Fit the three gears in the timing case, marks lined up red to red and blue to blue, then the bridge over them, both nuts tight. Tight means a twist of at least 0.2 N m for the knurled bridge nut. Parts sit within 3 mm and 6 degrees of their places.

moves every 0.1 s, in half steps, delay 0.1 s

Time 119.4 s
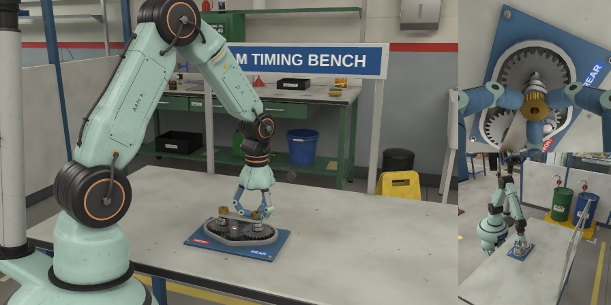C517 R516631518501600500461501408027t500478632i519511632m482511632e467504483

R500500500500390500500m498501500
R500500500500386500500i502501500
R500500500500384500500m499501500
R500500500500384500500m499501500
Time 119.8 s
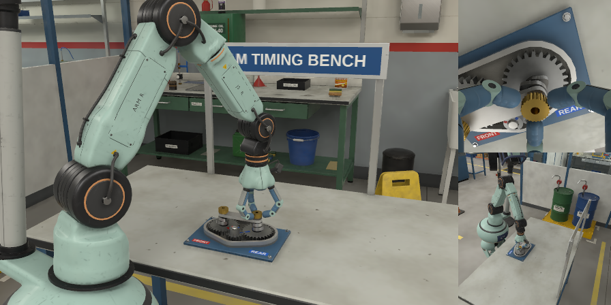C517 R516631518501600500534500406031t500476632i520511632m480512632e467504483

R500500500500386500500
R500500500500386500500m499500500
R500500500500386500500i500501500
R500500500500386500500
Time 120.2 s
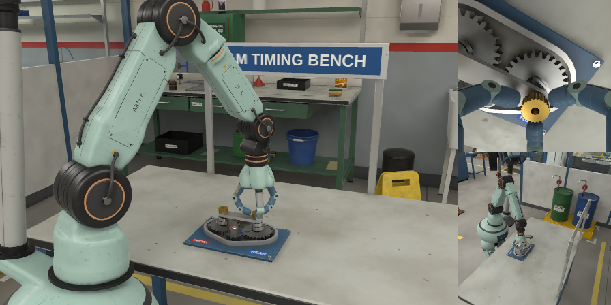C517 R516631518501600500597499476032t500476632i521512632m479512632e467504483

R500500500500386500500
R500500500500386500500
R500500500500384500500
R500500500500384500500
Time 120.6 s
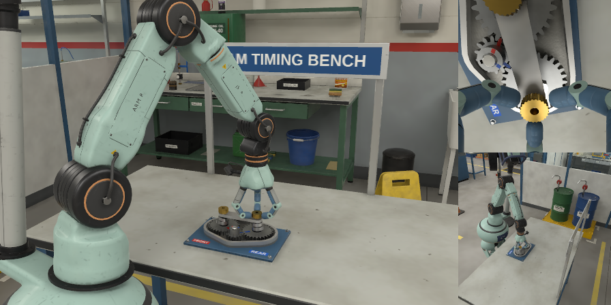C517 R516631518501600501581499559033t500476632i521512632m479512632e467504483

R500500500499384501500
R500500500499384501500
R500500500500386500500
R500500500501386499500
